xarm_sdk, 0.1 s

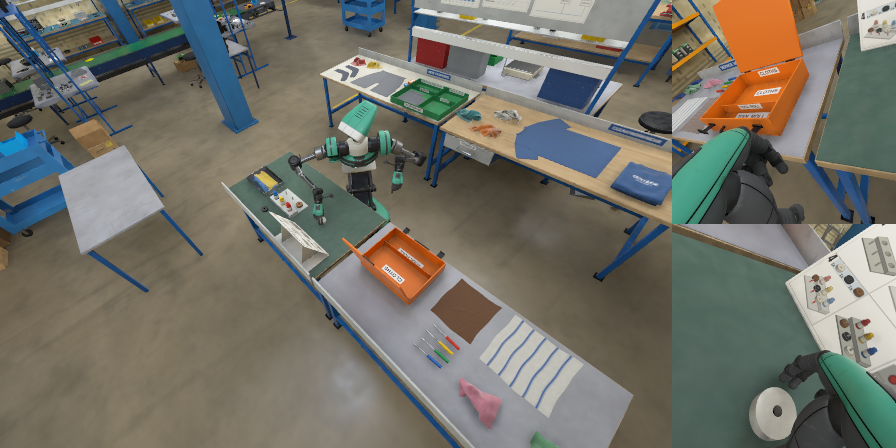R 517 -340 25, 0 1 -100, 99 -17 -1, 74, tips 15 2 124, 24 92 126, 7 91 126, -10 40 66, -21 39 60. L 450 203 183, 6 -19 -98, -98 19 -9, 23, tips 15 -21 124, 15 -73 125, 6 -43 74, -10 -40 66, -21 -39 60. Base. Camera 1903 -119 1656, -63 -6 -78, 5 99 -12
right.set_servo_cartesian([517.4, -340.0, 24.9, -179.7, -0.5, 80.2])
right.set_gripper_position(658)
right.move_thumb(14.7, 2.1, 124.2)
right.move_index(24.1, 91.5, 125.6)
right.move_middle(6.8, 91.2, 125.5)
right.move_ring(-9.6, 40.1, 65.7)
right.move_little(-21.4, 39.5, 59.6)
left.set_servo_cartesian([450.2, 203.1, 182.6, -174.6, -10.0, -101.7])
left.set_gripper_position(200)
left.move_thumb(14.8, -20.5, 124.3)
left.move_index(15.3, -72.9, 125.4)
left.move_middle(6.3, -43.4, 74.1)
left.move_ring(-9.5, -40.0, 66.2)
left.move_little(-21.3, -39.3, 59.9)
base.move(0.0, 0.0, 0.0)

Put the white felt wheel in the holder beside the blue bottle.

right.set_servo_cartesian([517.6, -340.0, 19.6, -179.7, -0.5, 80.2])
right.set_gripper_position(663)
right.move_thumb(14.7, 1.7, 124.2)
right.move_index(24.1, 91.7, 125.6)
right.move_middle(6.8, 91.4, 125.5)
right.move_ring(-9.6, 39.6, 65.1)
right.move_little(-21.3, 39.5, 59.7)
left.set_servo_cartesian([450.0, 203.2, 182.6, -174.6, -10.0, -101.7])
left.set_gripper_position(198)
left.move_thumb(15.0, -20.4, 124.3)
left.move_index(15.2, -73.0, 125.4)
left.move_middle(6.3, -43.4, 74.2)
left.move_ring(-9.6, -40.2, 65.5)
left.move_little(-21.1, -39.2, 59.3)
base.move(0.0, 0.1, 0.0)
